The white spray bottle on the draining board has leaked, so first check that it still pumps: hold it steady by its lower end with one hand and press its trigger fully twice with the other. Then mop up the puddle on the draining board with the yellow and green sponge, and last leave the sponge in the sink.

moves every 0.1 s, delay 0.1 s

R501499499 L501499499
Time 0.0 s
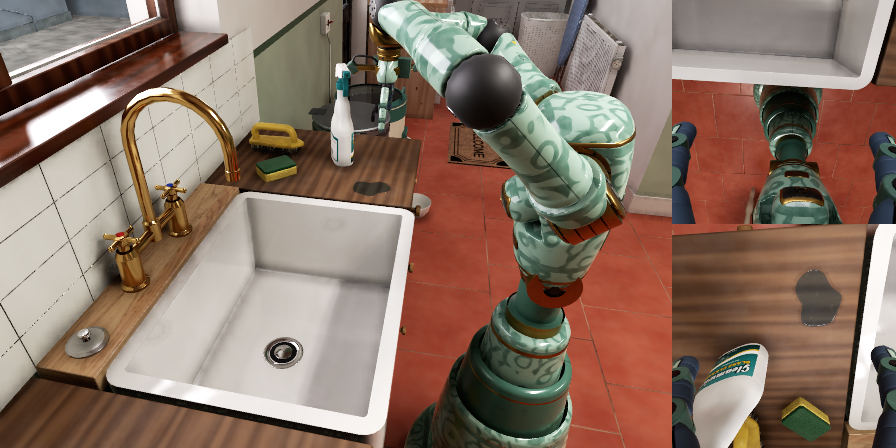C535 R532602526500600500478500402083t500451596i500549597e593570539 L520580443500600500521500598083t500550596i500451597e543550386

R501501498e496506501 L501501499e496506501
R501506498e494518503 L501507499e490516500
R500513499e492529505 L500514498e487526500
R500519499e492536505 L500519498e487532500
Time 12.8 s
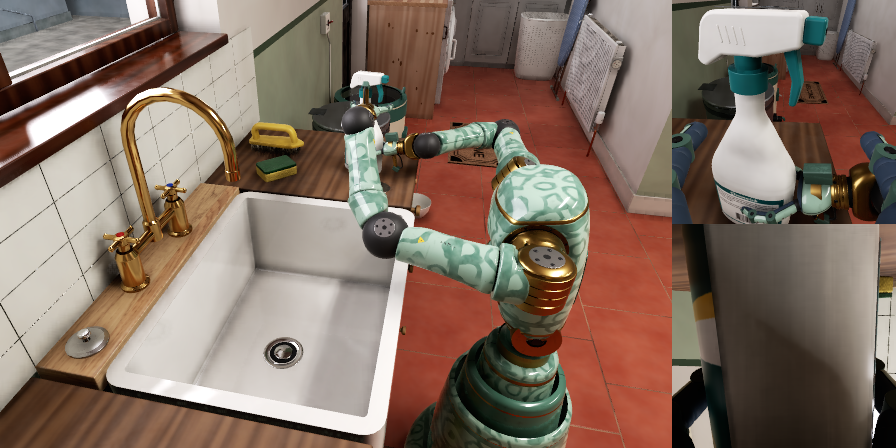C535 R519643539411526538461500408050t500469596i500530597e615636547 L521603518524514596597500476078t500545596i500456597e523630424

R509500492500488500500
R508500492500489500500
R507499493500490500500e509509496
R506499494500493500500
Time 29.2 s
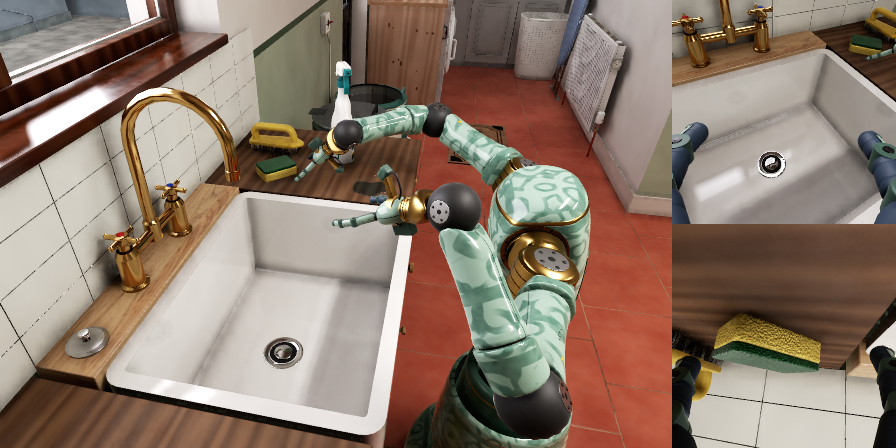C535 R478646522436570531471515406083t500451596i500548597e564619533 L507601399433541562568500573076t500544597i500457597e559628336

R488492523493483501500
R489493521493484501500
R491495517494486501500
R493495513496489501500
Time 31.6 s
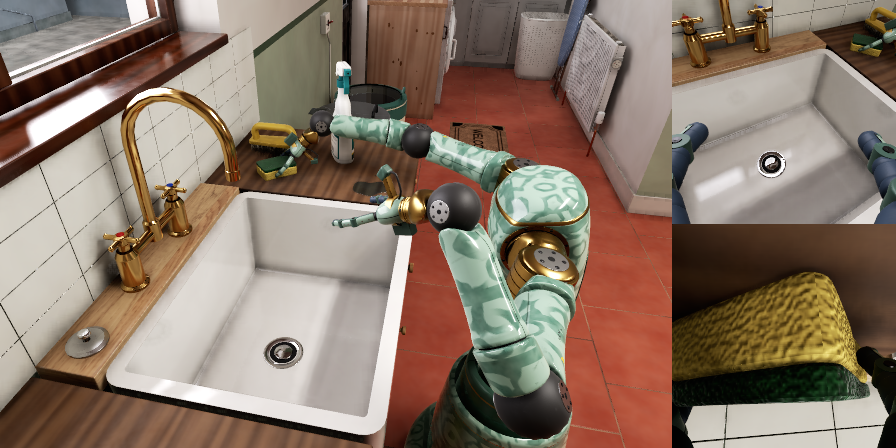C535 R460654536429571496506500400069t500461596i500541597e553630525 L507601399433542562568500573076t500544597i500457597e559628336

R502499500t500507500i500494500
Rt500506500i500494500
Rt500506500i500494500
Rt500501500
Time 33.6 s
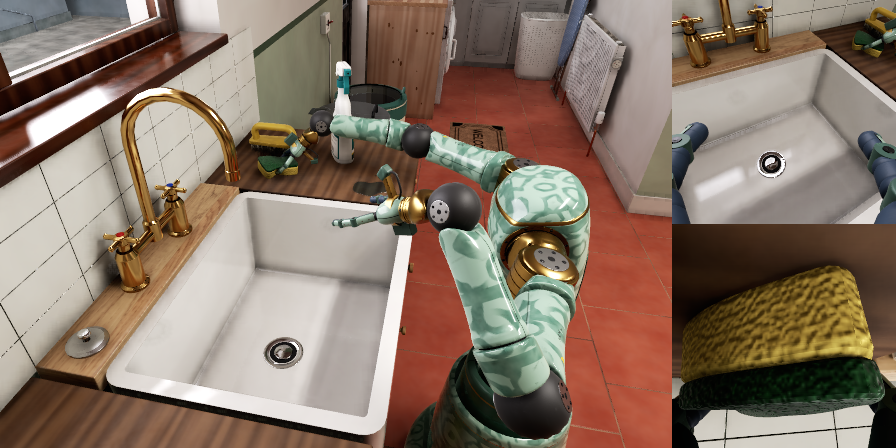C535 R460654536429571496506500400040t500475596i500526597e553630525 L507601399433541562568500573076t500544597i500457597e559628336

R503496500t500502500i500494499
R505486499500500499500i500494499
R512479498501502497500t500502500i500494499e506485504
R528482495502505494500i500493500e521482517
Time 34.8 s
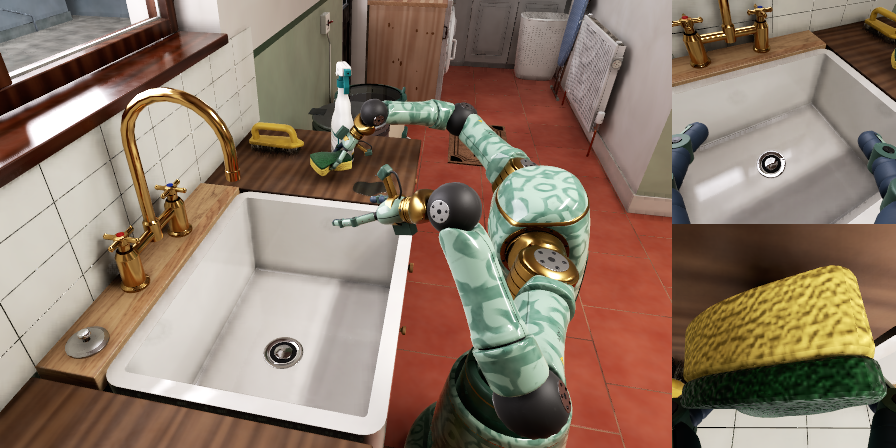C535 R499646526439579501503504400038t500477596i500525597e583623544 L507601400433541562568500573076t500544597i500457597e558628336

R546503481497488507500t500503500i500492499
R544508482497489507500t500502500i500493499
R538513485498491506500i500493499
R522518491499494503500t500503500i500493499
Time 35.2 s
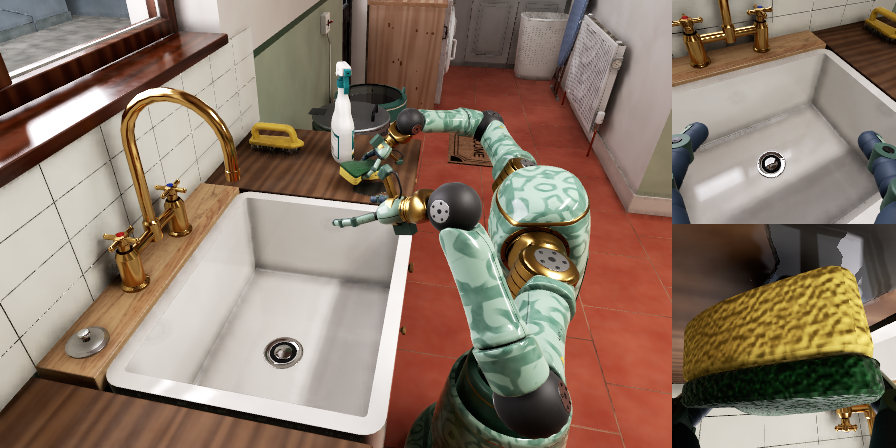C535 R518649518432572487519501402044t500474596i500529597e602630548 L507601400433541562568500573076t500544597i500457597e558628336

R509519496499497501500t500503500
R502511498
Ri500491500
R501500500t500504500i500492500
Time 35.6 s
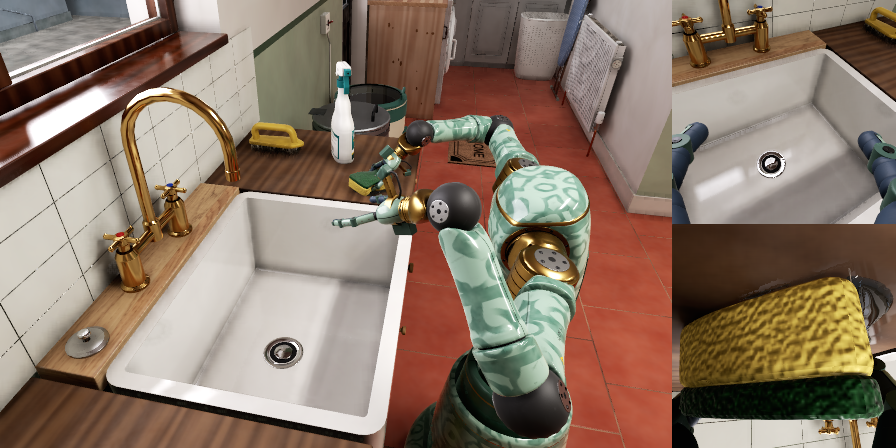C535 R522655516431571484523500403048t500472596i500531597e609633548 L507601400433542562568500573076t500544597i500457597e558628336

hold
Rt500506500i500488499
Rt500510499i500482498
Rt500512498i500479496
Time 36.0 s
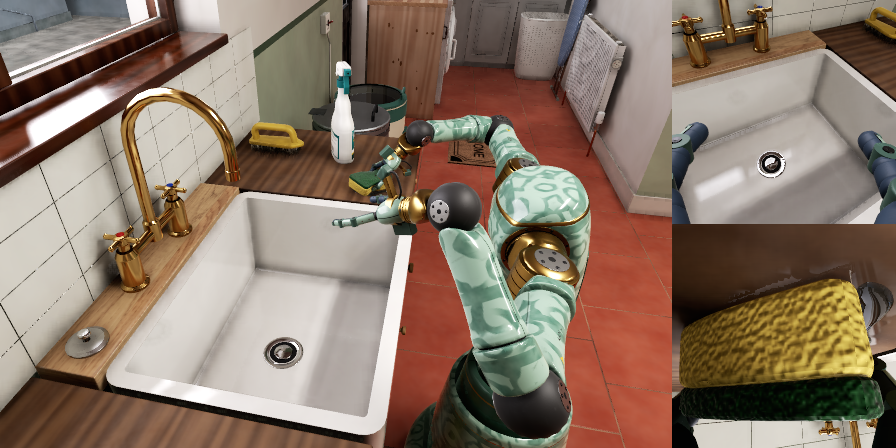C535 R522655517431571484523500403048t500472596i500531597e609633548 L507601400433542562568500573076t500544597i500457597e558628336

Ri500480497
Rt500506499i500487498
R503500502t500504500i500491499
R503500504t500503500i500492499
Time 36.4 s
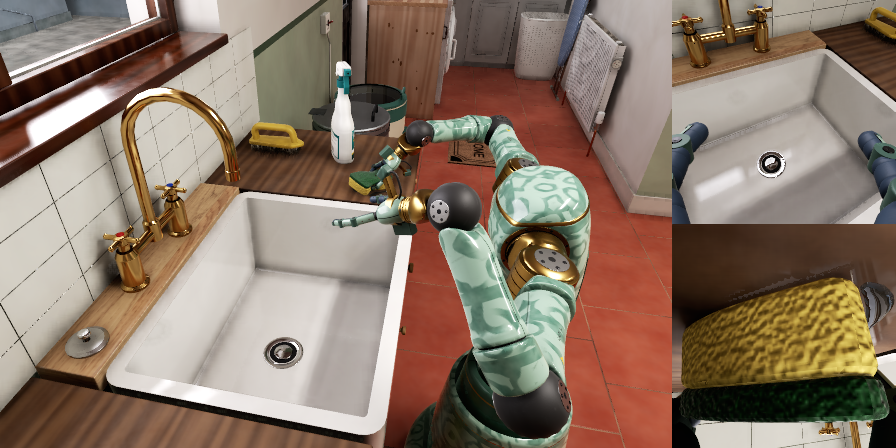C535 R522655517431571483523500403041t500476596i500527597e609633548 L507601400433542562568500573076t500544597i500457597e558628336

R500500505t500502500i500493499
R497500505
R495500503t500502500i500492499
R494500500i500491500
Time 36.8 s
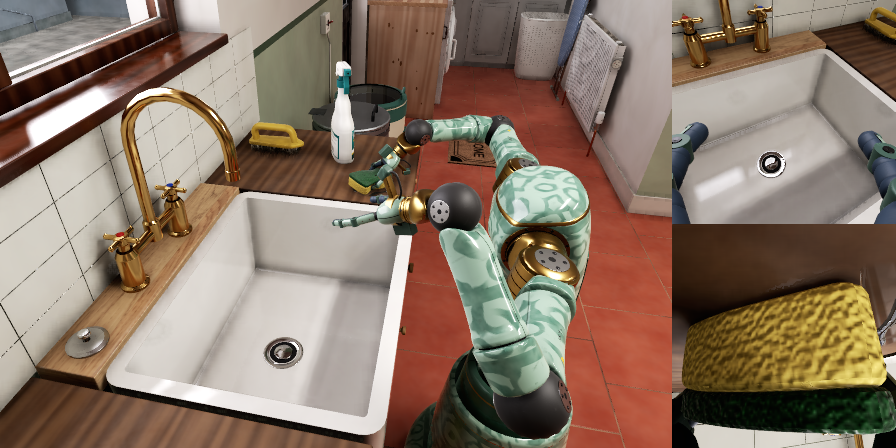C535 R521655518431571484523500403046t500474596i500531597e610634548 L507601399433541562568500573076t500544597i500457597e558628336

R495500497
R497500494t500503500i500491500
R500500491
R503500489
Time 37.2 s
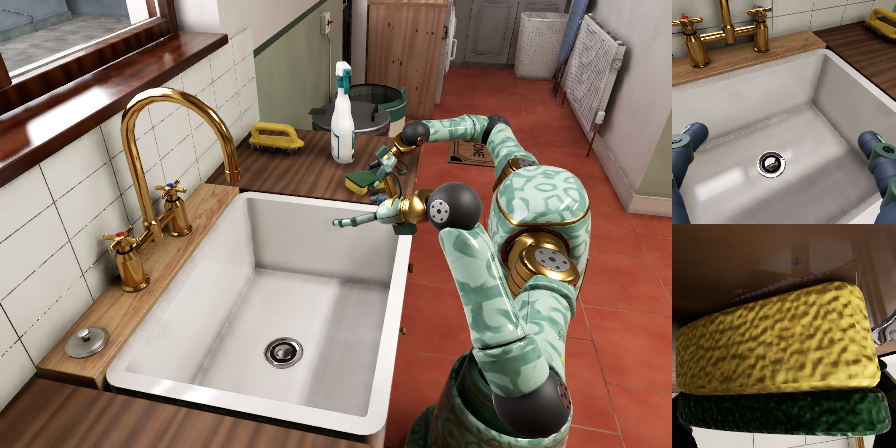C535 R519655517431571483523500403048t500472596i500531597e607633548 L507601400433542562568500573076t500544597i500457597e558628336

R507499489t500505500i500491500
R511499491t500507500i500488499
R512500495t500509500i500486499
R512500499i500485498
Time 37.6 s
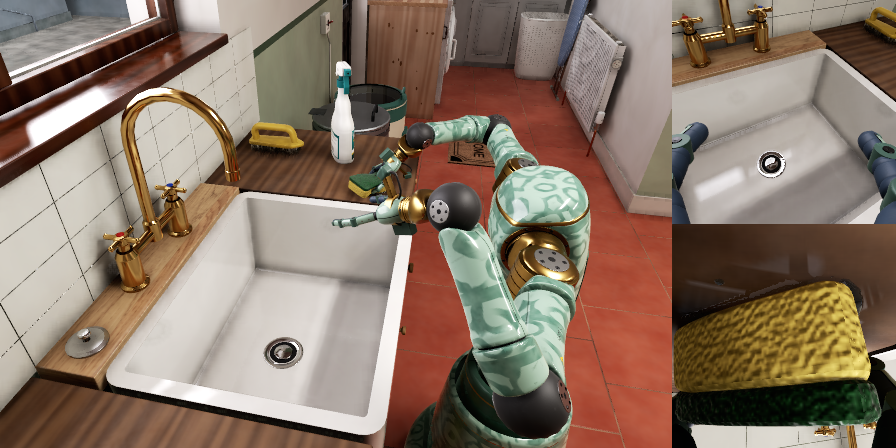C535 R522655513431571484523500403048t500472596i500530597e608633548 L507601400433542562568500573076t500544597i500457597e558628336

R510500505t500507500i500488499
R506500510t500505500i500490499
R501500515i500491499
R496500517t500503499i500491499
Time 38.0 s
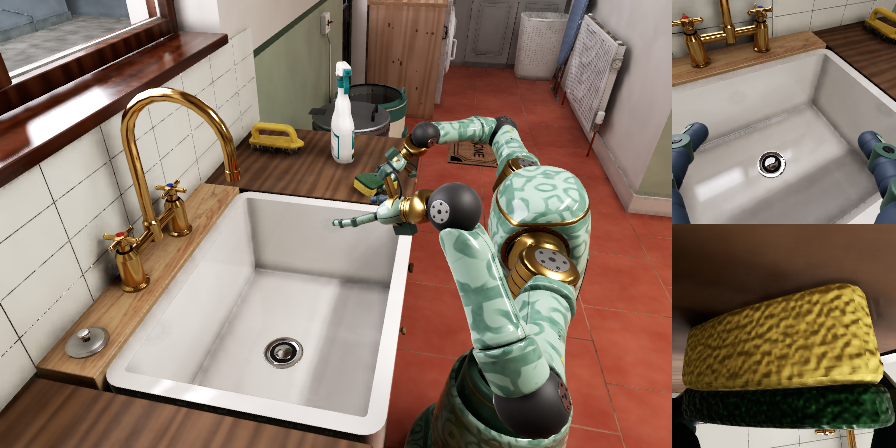C535 R525655516431571483523500403045t500474597i500530597e612634547 L507601399433541562568500573076t500544597i500457597e558628336

R491500515t500503500i500491500
R487499511t500502500
R485499506
R485500499
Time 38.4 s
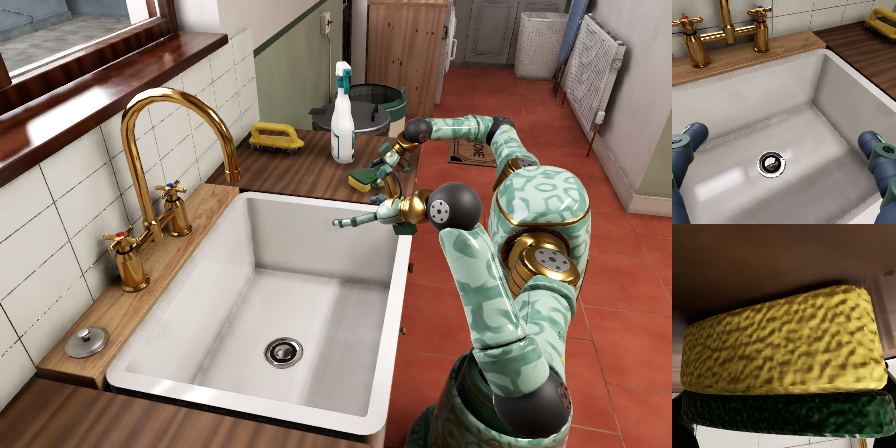C535 R521655521431571483523500403049t500473596i500532597e611634547 L507601400433542562568500573076t500544597i500457597e558628336

R489500491t500509499i500482498
R495500485t500513498i500477496e488494500
R502500480i500478496e492494500
R508500479t500509499i500485498
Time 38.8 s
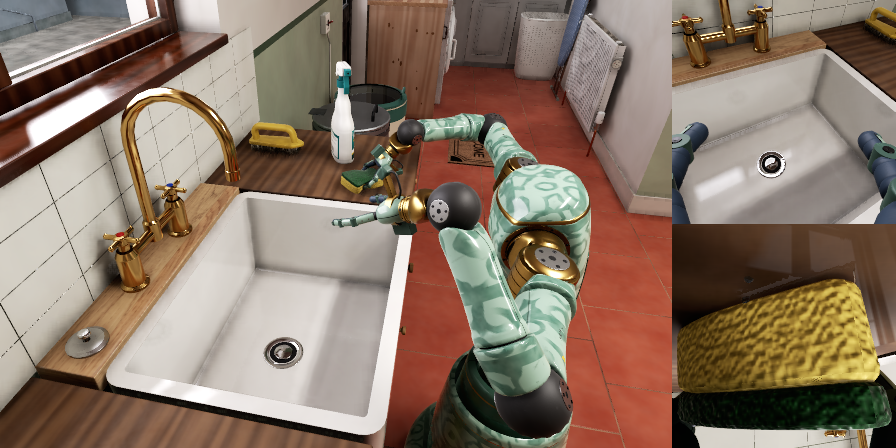C535 R517655517431571484523500403040t500475596i500526597e605632548 L506600400433541562568500573076t500544597i500457597e559628336

R514500481t500505500i500490499
R519499485500501500500t500503500i500493499
R521499492t500503500i500494499
R520499502t500503500i500494499
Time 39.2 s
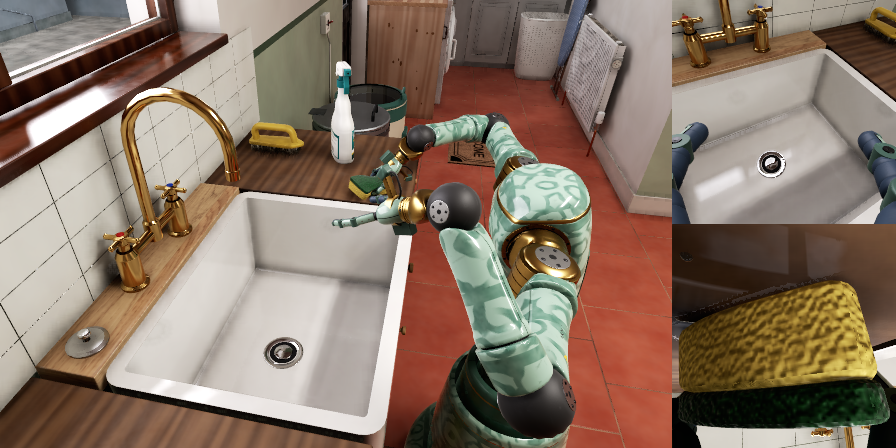C535 R523655510431571484523500403040t500475596i500526597e606632548 L507601400433542562568500573076t500544597i500457597e559628336

R516499511t500503500i500494500e520508498
R509500519e516508498
R499500524t500503500e509505499
R491499526i500491499
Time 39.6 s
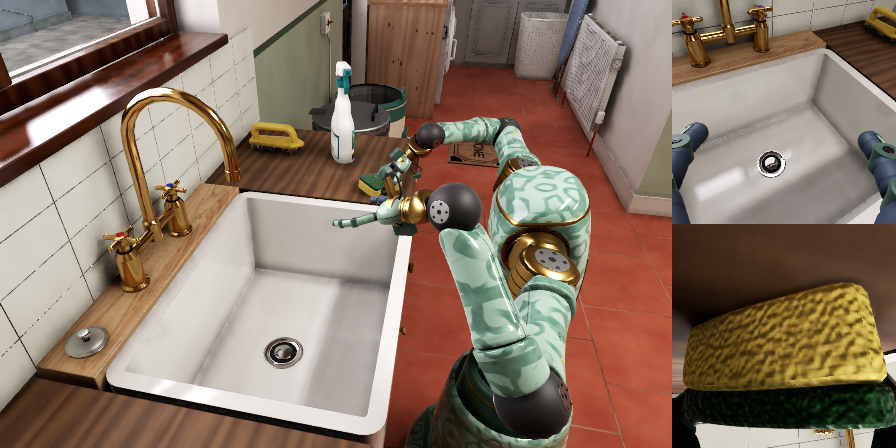C535 R528655515431571484522500403047t500474596i500531597e615635547 L507601399433542562568500573076t500544597i500457597e558628336

R483500524
R481500519t500505500i500488499
R489500510t500508499i500482498
hold
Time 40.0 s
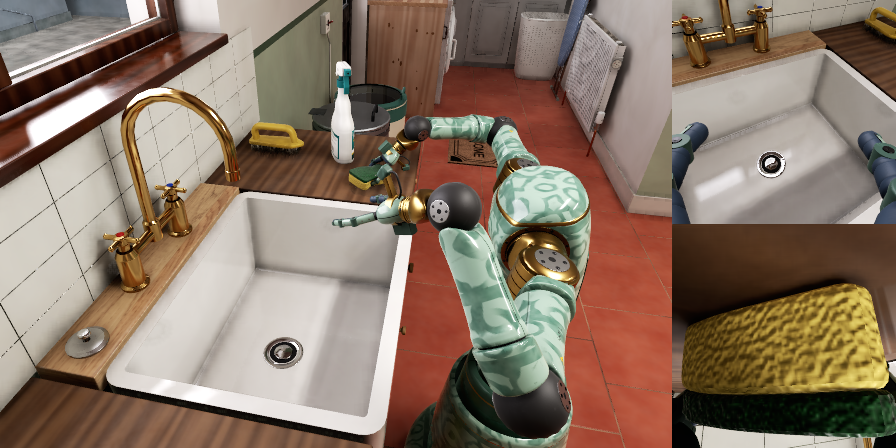C535 R521655525431571484523500403048t500474597i500533597e612634547 L506601400433542562568500573076t500544597i500457597e558628336

Rt500506499i500484499
Rt500504500i500488499
Rt500503500i500489499
Rt500502500i500490499
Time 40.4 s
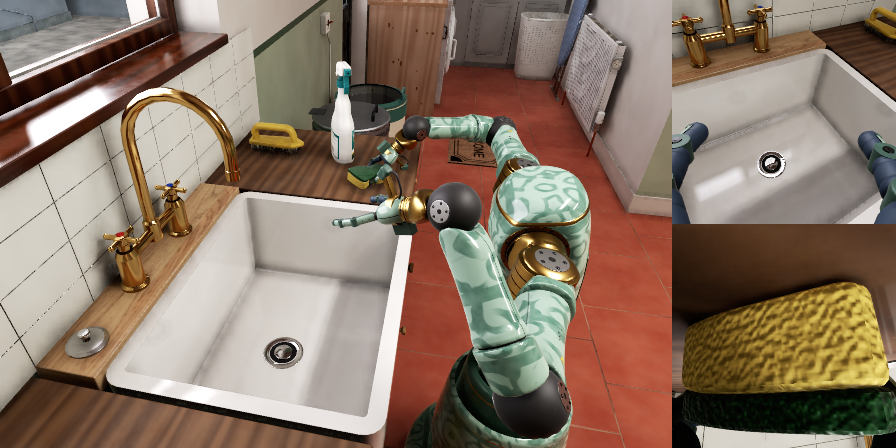C535 R521655525431571484522500403044t500475596i500530597e611634547 L507601400433541562568500573076t500544597i500457597e558628336

R500500500
R500493499i500491500
R500482498500500499500t500503500
R496475488500502498500i500491500
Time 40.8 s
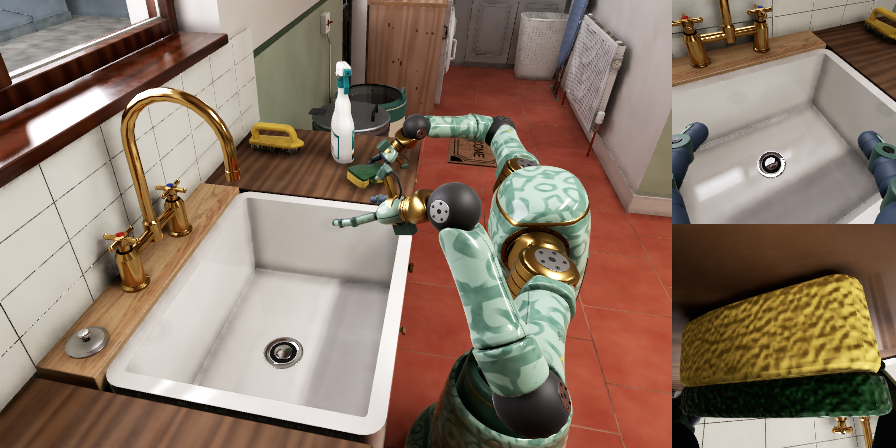C535 R521653525431571484522500403047t500473596i500531597e611634547 L507601400433542562568500573076t500544597i500457597e558628336

R490475471500506495500
R486481458501509492500t500508499i500485498
R484490452501511491500t500512498i500478496
R483496450500512491500t500513498i500477496e443479486
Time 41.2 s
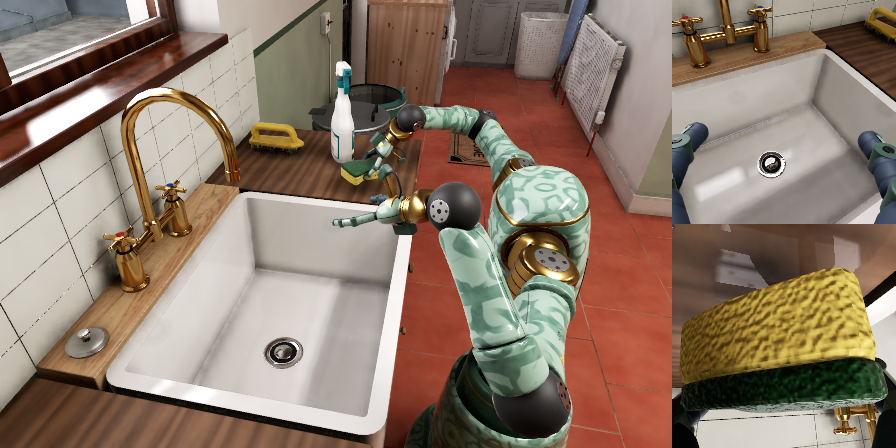C535 R516644511437577491513499401047t500473596i500531597e598629547 L506601400433542562568500573076t500544597i500457597e558628336

R483498449499511491500t500510499i500482497e443477479
R483498450500511491500t500506499i500488498e443477471
R483499450500511490500t500503500i500491499e445480465
R483503451500511490500t500502500i500492499e449483459
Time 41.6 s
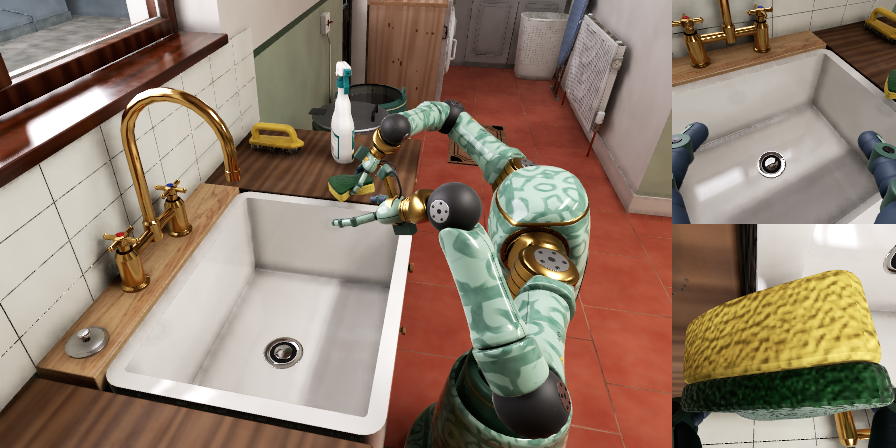C535 R508644490448585501495499400039t500477596i500526597e573619539 L507601399433541562568500573076t500544597i500457597e558628336

R484510452500511491500t500502500i500493499
R487521459500509493500
R491535471500506495500t500503500i500492500
R495545484499504497500i500492500
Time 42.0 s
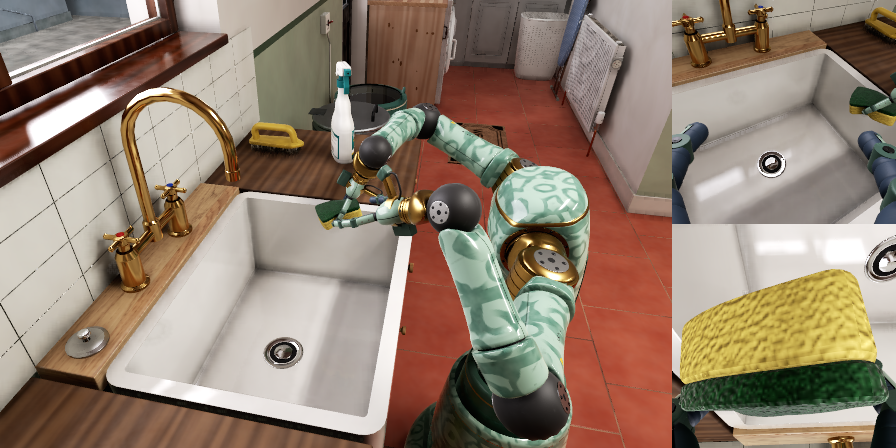C535 R502649472459591508482500402045t500474596i500529597e554615522 L506601399433541562568500573076t500544597i500457597e558628336

R499550494
R501547499i500491499
R501538500500500500500t500508499i500485498e496516499
R501529500t500511498i500481497
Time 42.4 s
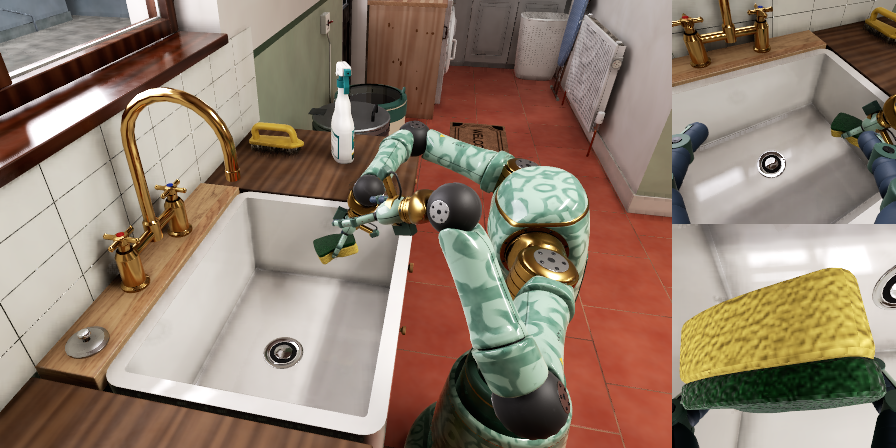C535 R500672468462592508478500402048t500473597i500531597e548625519 L507601399433541562568500573076t500544597i500457597e558628336

R501520501i500480497
R502513501t500508499i500485498
Rt500505500i500489499
Rt500503500i500491499
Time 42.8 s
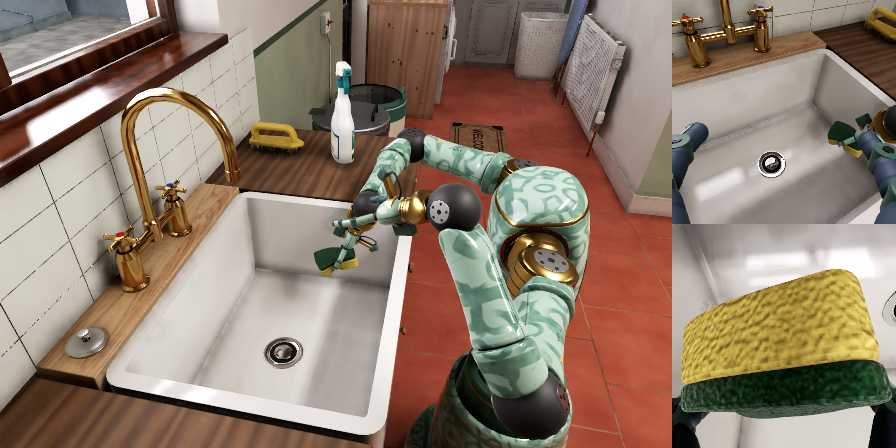C535 R500680468462592509478500402041t500476596i500527597e548629518 L507601399433541562568500573076t500544597i500457597e558629336

Ri500492499
Rt500503500i500492499
Ri500492499e499493497
Rt500503500i500492499e499478494
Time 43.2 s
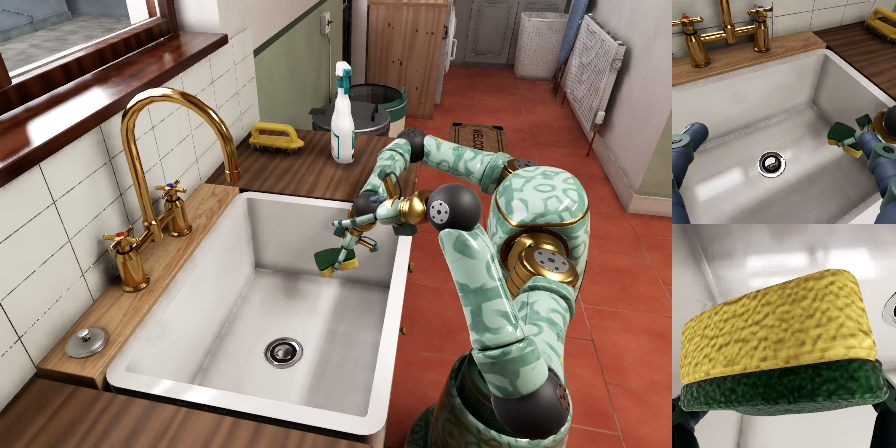C535 R500680468462592509478500402045t500473596i500529597e548629518 L506601399433541562568500573076t500544597i500457597e558629336

R501499500e500466489
Re500463484
Ri500491500e501464481
Re502466478
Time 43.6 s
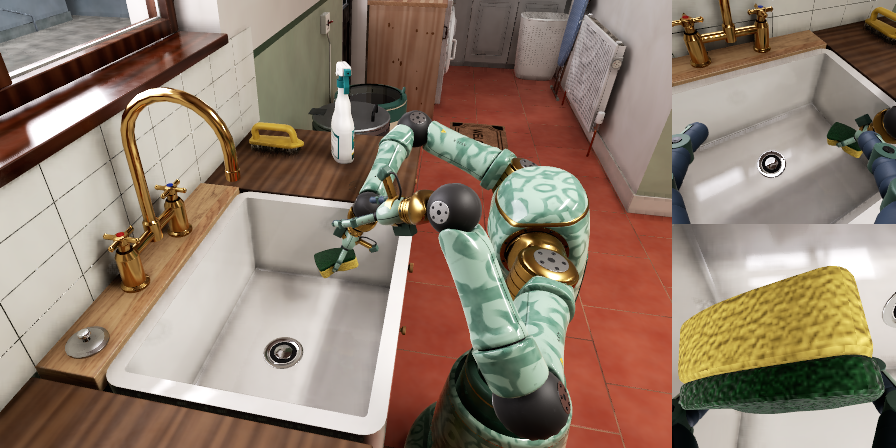C535 R500680467462592509478500402048t500472596i500531597e548617514 L506601399433541562568500573076t500544597i500457597e558628336

Rt500506499i500489499e502468474
Rt500510499i500482498e503470471
R501499501t500514498i500475496e503477474
R501499501i500477496e501490486
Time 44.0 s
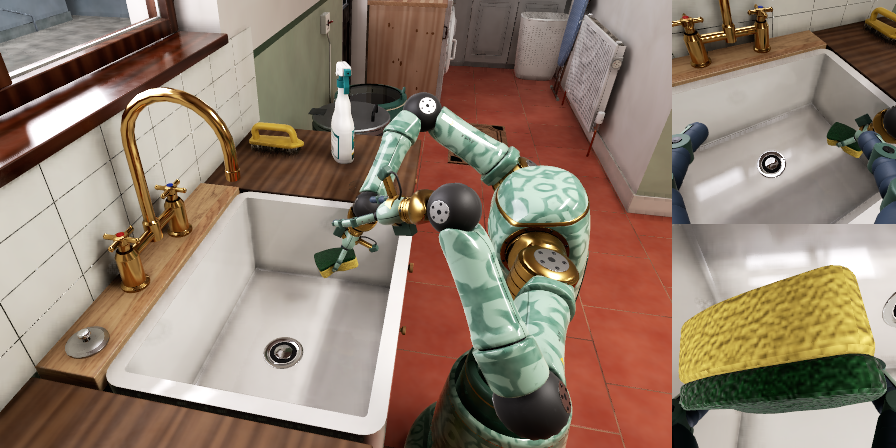C535 R500680468462592509478500402047t500473596i500531597e549602503 L507601399433541562568500573076t500544597i500457597e558628336

Rt500508499i500484497
Rt500504499i500489498
Rt500503500i500492499
Rt500503500i500492499
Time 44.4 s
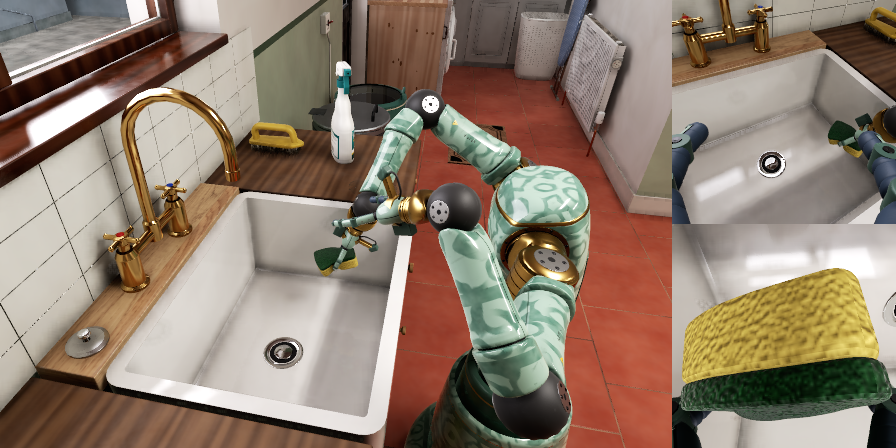C535 R500680468462592509478500402039t500476596i500526597e549599499 L506601399433542562568500573076t500544597i500457597e558628336

Rt500503500i500493499
hold
R501500501t500503500i500492499
R501508501i500492499e495509502
